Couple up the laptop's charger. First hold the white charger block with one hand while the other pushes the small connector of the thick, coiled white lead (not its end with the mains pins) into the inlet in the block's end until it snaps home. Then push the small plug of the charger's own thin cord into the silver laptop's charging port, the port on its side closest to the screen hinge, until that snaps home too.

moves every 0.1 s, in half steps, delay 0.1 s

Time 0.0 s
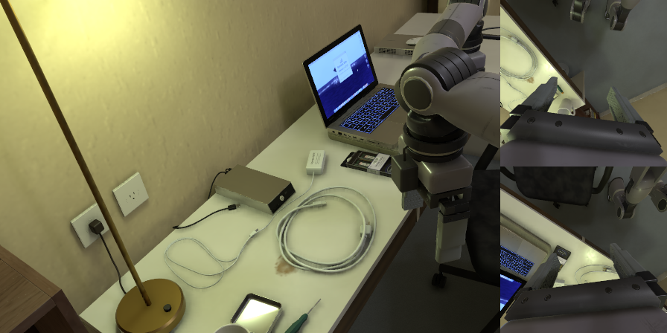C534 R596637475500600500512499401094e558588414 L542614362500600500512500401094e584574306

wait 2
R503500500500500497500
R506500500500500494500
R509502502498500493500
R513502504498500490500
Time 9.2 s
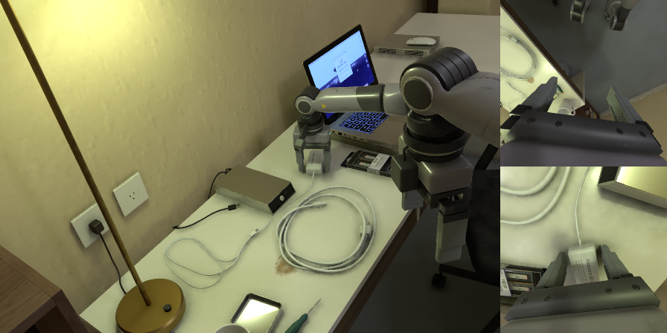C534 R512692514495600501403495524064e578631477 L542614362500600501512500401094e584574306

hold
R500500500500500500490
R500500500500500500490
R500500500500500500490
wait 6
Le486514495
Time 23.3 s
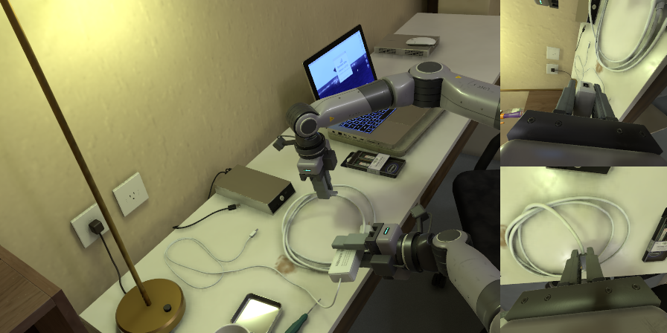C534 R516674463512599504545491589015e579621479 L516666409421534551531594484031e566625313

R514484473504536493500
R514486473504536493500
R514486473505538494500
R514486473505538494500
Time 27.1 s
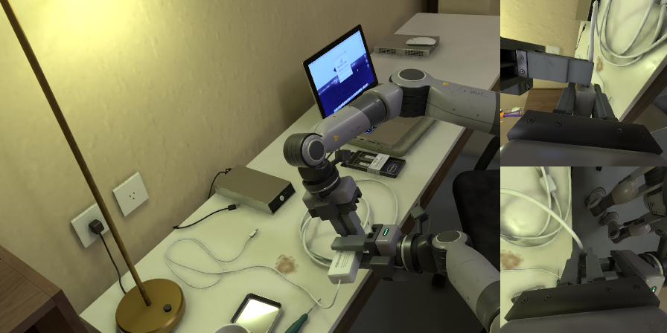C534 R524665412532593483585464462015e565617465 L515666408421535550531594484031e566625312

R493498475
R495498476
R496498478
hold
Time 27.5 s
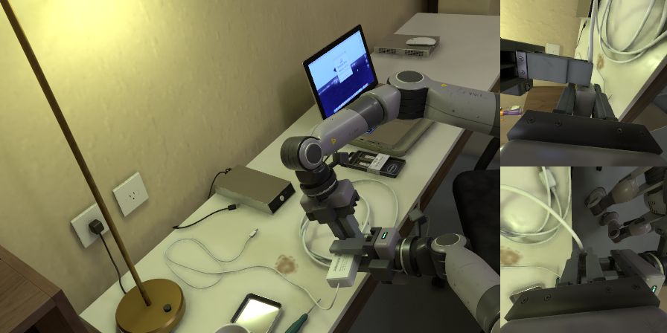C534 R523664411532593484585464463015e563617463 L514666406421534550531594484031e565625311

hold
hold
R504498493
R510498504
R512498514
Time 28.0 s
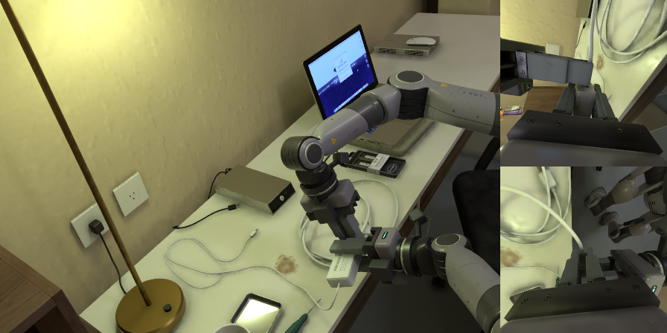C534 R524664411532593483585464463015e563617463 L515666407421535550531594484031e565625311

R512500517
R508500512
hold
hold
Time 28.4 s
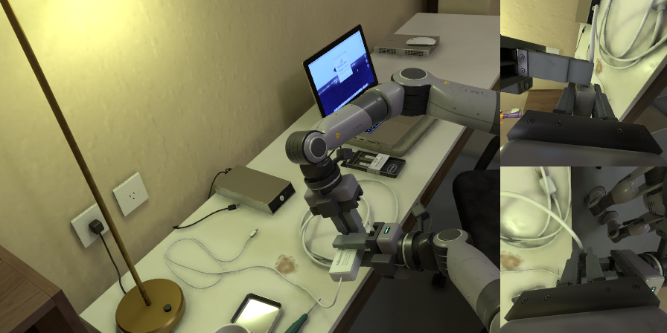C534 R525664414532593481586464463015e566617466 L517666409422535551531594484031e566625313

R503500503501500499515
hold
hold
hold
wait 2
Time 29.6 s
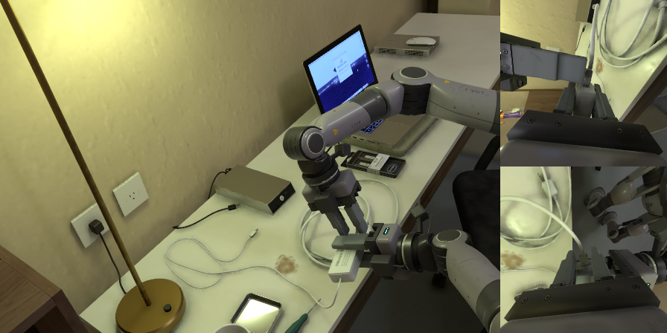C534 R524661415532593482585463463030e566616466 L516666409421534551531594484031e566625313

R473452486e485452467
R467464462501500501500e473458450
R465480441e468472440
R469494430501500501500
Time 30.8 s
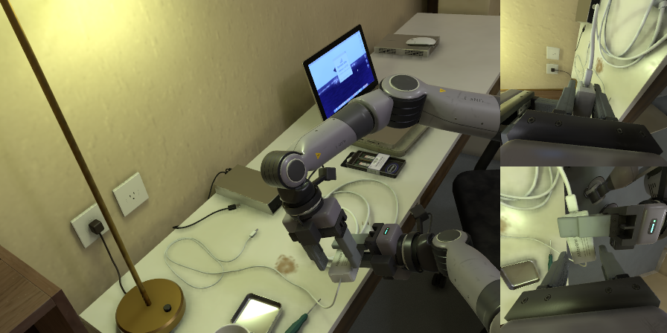C534 R515661393532593483586464463057e555610446 L516666409421535551531594484031e566625313

hold
R501504499
hold
hold
R500500500500500500460
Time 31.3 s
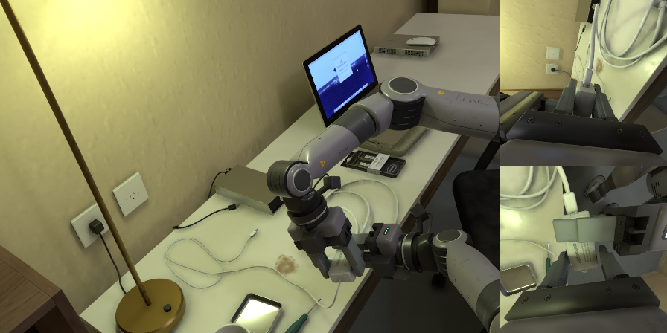C534 R516664392532593483586464463057e555612447 L516666409421534551531594484031e566625313

R500498500500500500460
R500498500500500500460
hold
R500500500
R501500499500500500490
R500500500500500500490
R500500500500500500490
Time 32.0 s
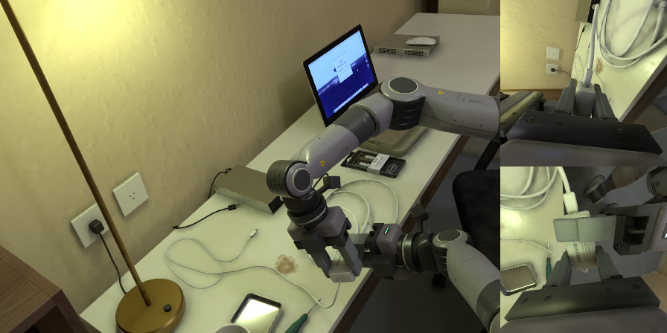C534 R516664392532593483586464463046e555612447 L516666409421535551531594484031e566625313

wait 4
L500498500500500500519
hold
hold
hold
L501502499
hold
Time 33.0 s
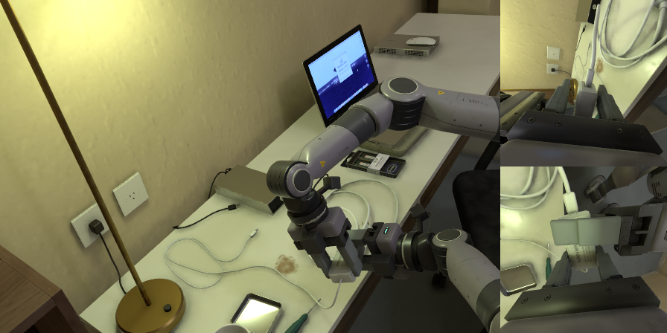C534 R516664392532593483586464463046e555612447 L516666409421534551531594484050e566625313

hold
hold
L515492489
L534484477
L551478468
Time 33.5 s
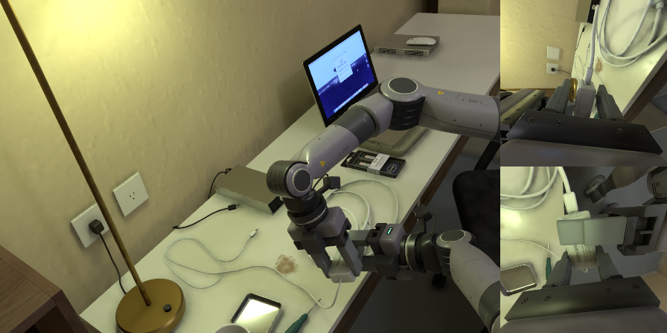C534 R516664392532593483586464463046e555612447 L518665407421535551531594484050e566624312

R502498504500498500500 L559476462
R504502522502492504500 L563472458
R506504544502484507500 L562472459
R508508568500474511500 L551476468
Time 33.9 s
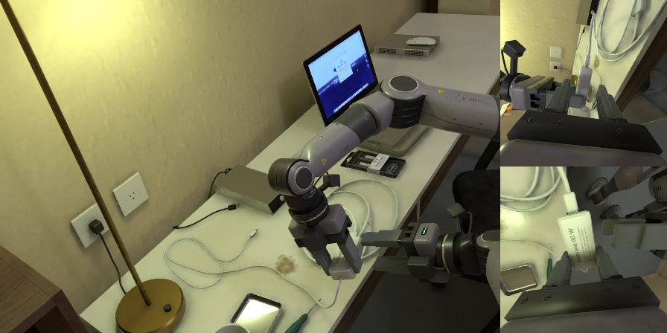C534 R516665395530594485588466466046e555612448 L531659399421534551530594484050e564620304

R510510583501468514500 L536484476
R511510592502468515500 L519492488
R509510590502466515500
R509512590501466514500 L500500500
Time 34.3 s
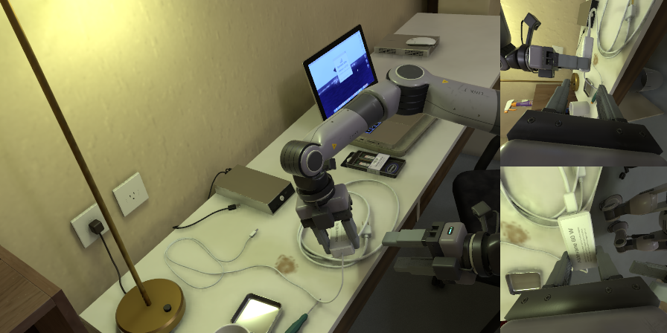C534 R518667413522597491596477487046e562612460 L538656395421534551530594484050e564617300

R511512589502466513500
R510516586502468513500
R509522585502468515500
R509532579501470514500
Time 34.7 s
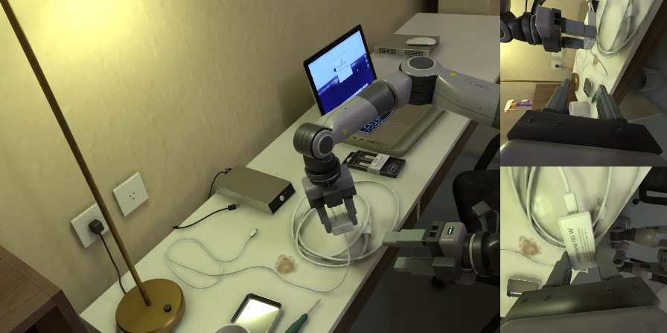C534 R520670432513599497599488512046e572614472 L538656395421534551530594484050e564617300

R508538570500472511500
R507544563500476511500e542512531
R507544558500480511500
R505536545500484508500
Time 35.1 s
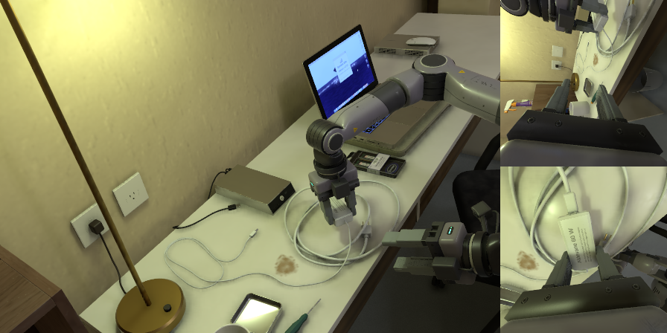C534 R521679447504600499595497531046e582618480 L538656395421534551530594484050e564617300

R503526530502488504500
R501514514
R502504504501498501500
hold
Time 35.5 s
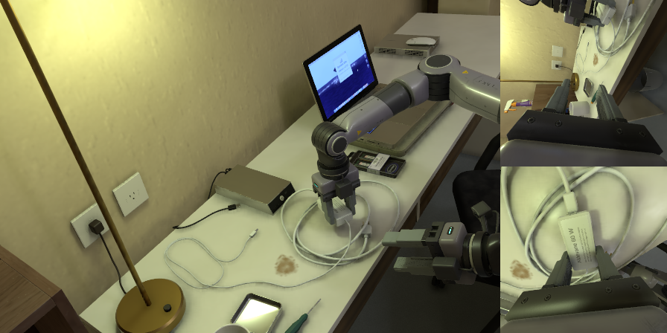C534 R522684452501600499593500538046e586620483 L538656395421534551530594484050e564617300

hold
hold
R500498500
R500496500
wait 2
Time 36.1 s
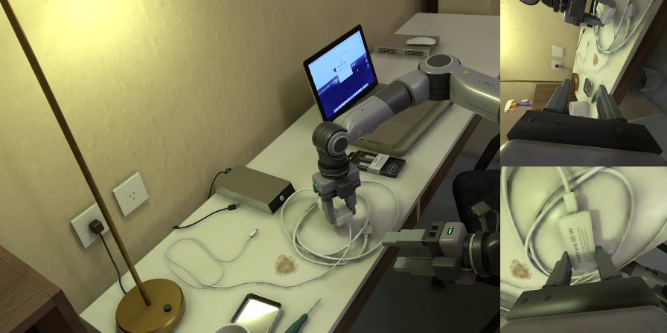C534 R522684452500600499592500538046e586620483 L538656395421534551530594484050e564617300

hold
R494510497501506501500
R491522495501512501500
R491528495500512500500
R493526496500510500500
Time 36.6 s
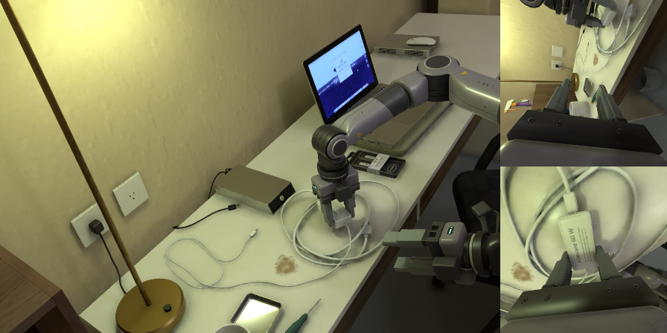C534 R521686452500600500594500534046e585621483 L538656395421534551530594484050e564617300

R496520496
R499514499
R500508500
hold
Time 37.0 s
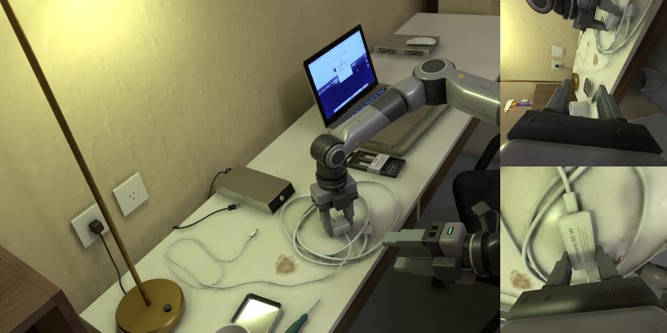C534 R520691451500600500595500530046e584622482 L538656395421534551530594484050e564617300

hold
R503502500499500499511
hold
hold
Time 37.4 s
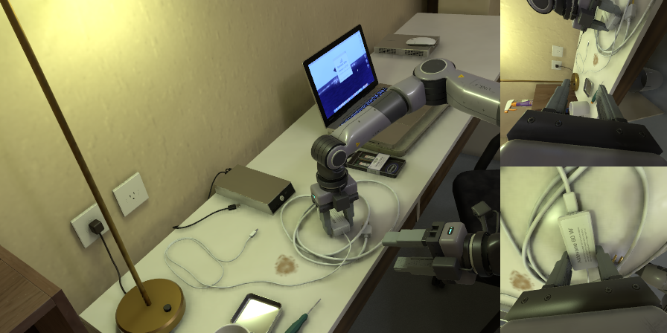C534 R520691451499600500595501530046e584622482 L538656395421534551530594484050e564617300

R500502500
hold
hold
hold
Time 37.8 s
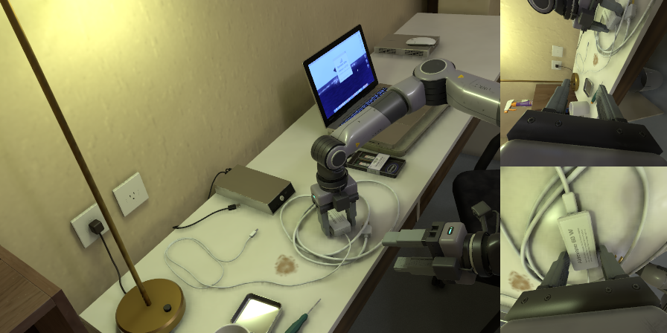C534 R520691451500600500595500530057e584622482 L538656395421534551530594484050e564617300

R500480500
R497458500
R492446500501492501500
R485448502503482500500
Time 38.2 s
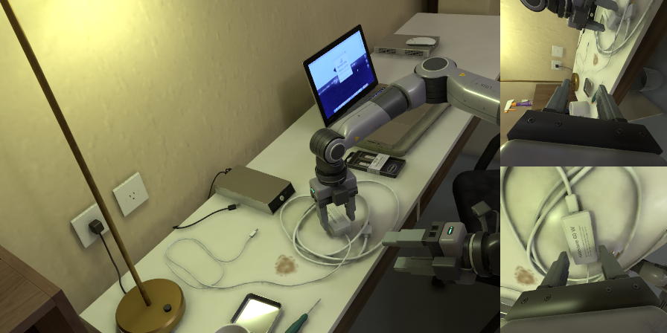C534 R519686451500600500595500530057e584621482 L538656395421534551530594484050e564617300

R478466504503472500500
R472484504504466501500
R469494504507464501500
R469494504507464501500
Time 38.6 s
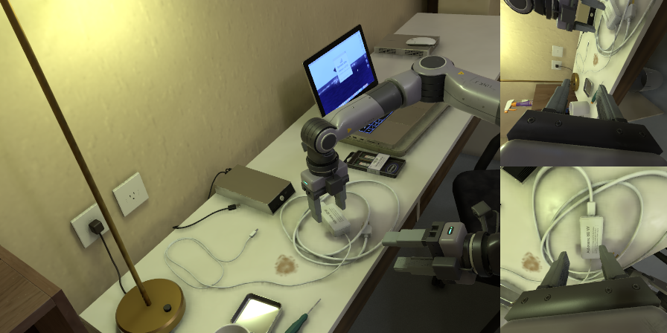C534 R514679452498600503587500550057e581619480 L538656395421534551530594484050e564617300

R469496504506464503500
R470496505506464503500e481490485
R470496505504464501500
R469494504504464501500
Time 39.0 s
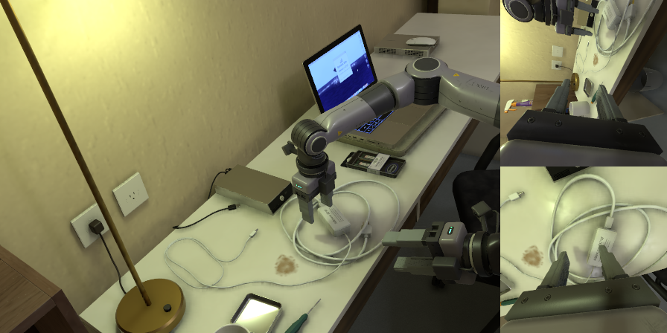C534 R508678453496600507570498571057e577618477 L538656395421534551530594484050e564617300

R469496504506464503500
R469496504506464503500
R469498504506464503500
R469498504506464503500
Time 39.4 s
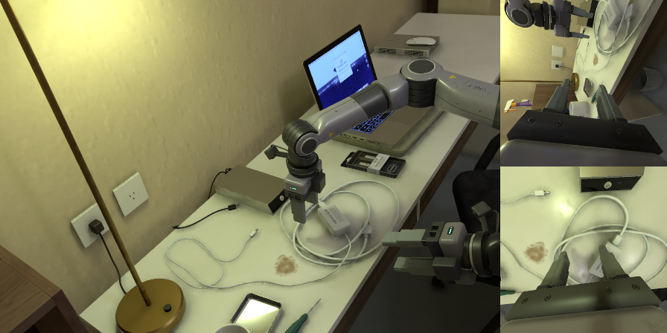C534 R501677453492599510549495587057e573617474 L538656395421534551530594484050e564617300

R469498504506464503500
R468498503504464501500
R469500504504466501500
R470502503506464503500
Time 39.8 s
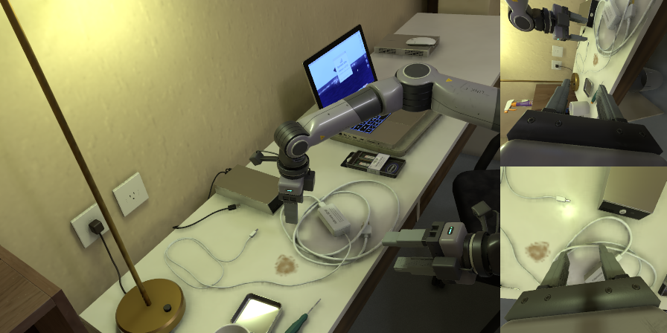C534 R494677454488599512524491597057e570617470 L538656395421534551530594484050e564617300

R470502503506464503500
R468502503506464503500
R468504503506464503500
R469504504506464500500
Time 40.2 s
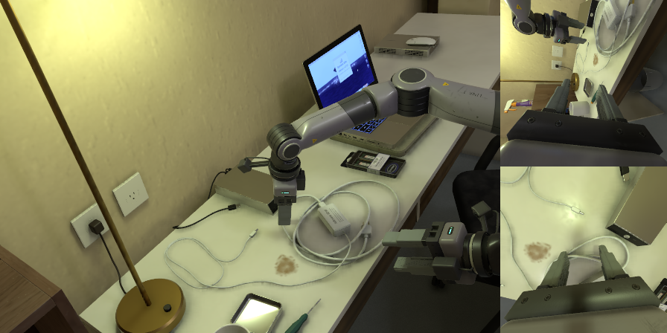C534 R488677455483598513498487599057e567618467 L538656395421534551530594484050e564617300

R469506504506464500500
R468506503506464503500
R470506503506464503500
R469506501506464503500
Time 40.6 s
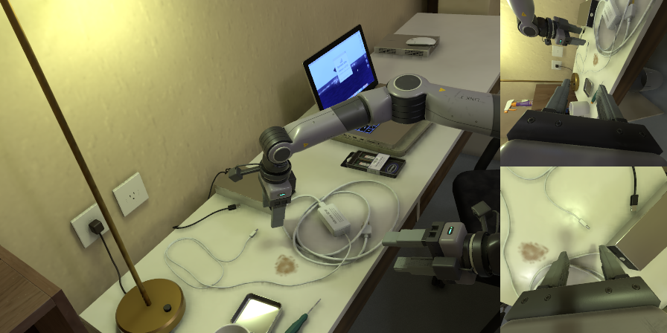C534 R481679455479597512472482594057e564619463 L538656395421534551530594484050e564617300

R469506501504464501500
R469506501504464501500
R470506503506464503500
R469506501506464503500
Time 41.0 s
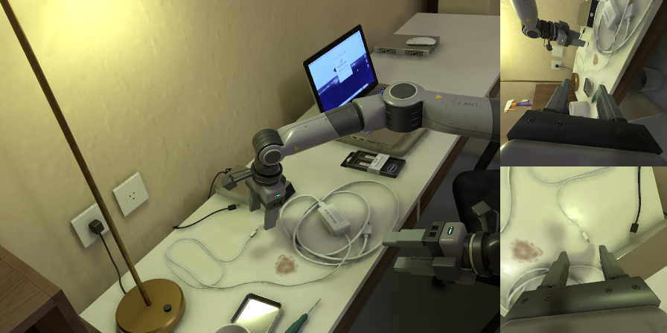C534 R474680456475596510448478583057e560621459 L538656395421534551530594484050e564617300

R469506501506464503500
R470506503506464503500
R475504501503470503500
R483504501503480500500
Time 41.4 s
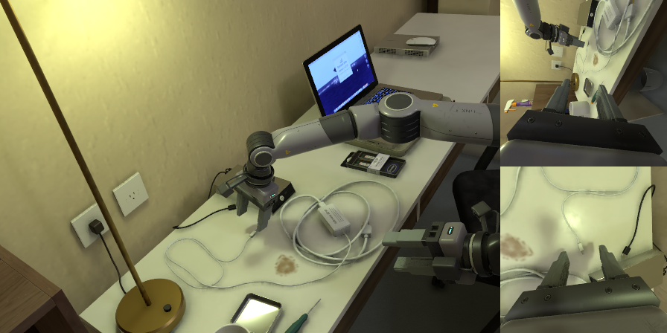C534 R468681456471595507430473566057e557624453 L538656395421534551530594484050e564617300

R492502500501490501500
hold
R499500501500500500500
hold
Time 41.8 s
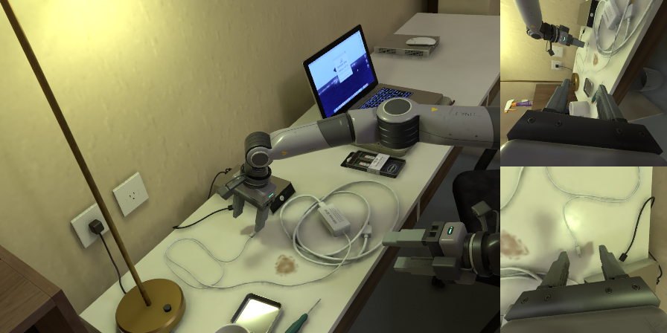C534 R466682456470595506425472561057e555625450 L538656395421534551530594484050e564617300

hold
R501512499500498500460
R500522494500496500500
R500532492500496500500
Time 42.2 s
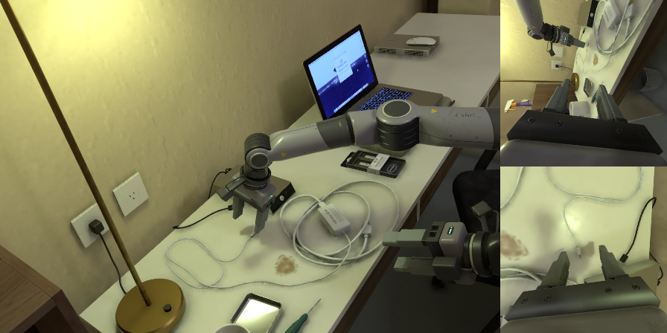C534 R466683456470595506425473560057e555626449 L538656395421534551530594484050e564617300

R500532492
R501530496500498500500
R500526500
R500520500
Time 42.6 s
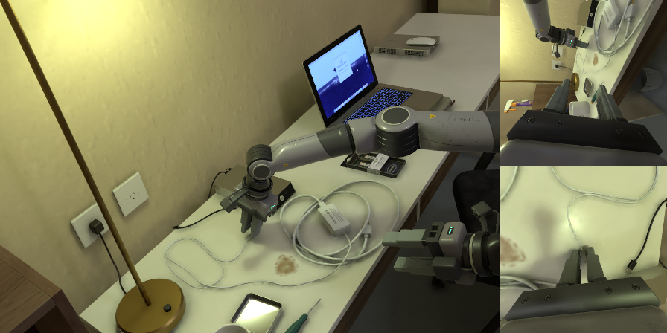C534 R466690455470595505424473558017e555629449 L538656395421534551530594484050e564617300

R500514500
hold
hold
hold
R499504501500500500483
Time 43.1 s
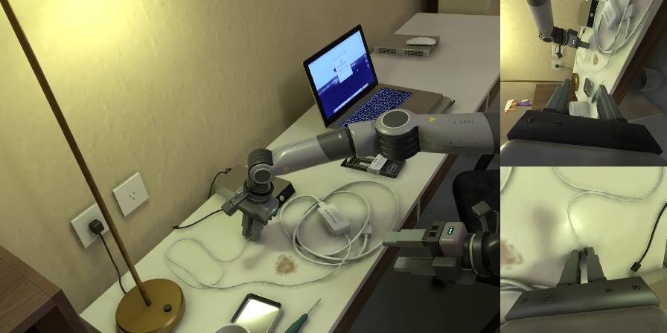C534 R466692455470595505424473558017e554630448 L538656395421534551530594484050e564617300

hold
hold
hold
hold
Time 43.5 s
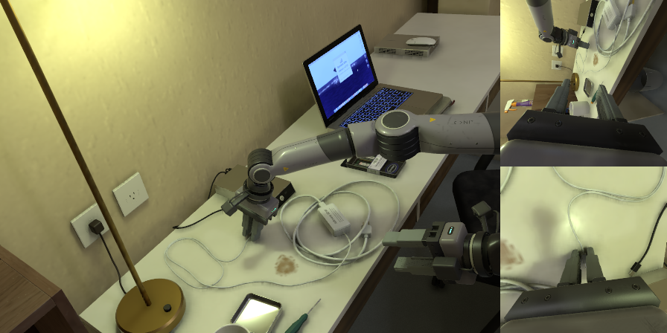C534 R466692455470595505424473558009e554630447 L538656395421534551530594484050e564617300

hold
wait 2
R517504488
R534504472
R549504461501500499500e532474562
